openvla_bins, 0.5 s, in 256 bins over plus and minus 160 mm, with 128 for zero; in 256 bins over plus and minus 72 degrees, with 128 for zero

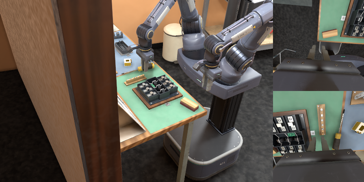R 45 -125 1656, 1 76 65, -48 -56 67, 18. L 326 -21 1405, 0 76 64, -47 -57 67, 20. Base. Camera 1915, 0 -77 -64

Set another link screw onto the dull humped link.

111 149 154 127 128 128 41 128 128 128 128 128 128 47 128 128 128
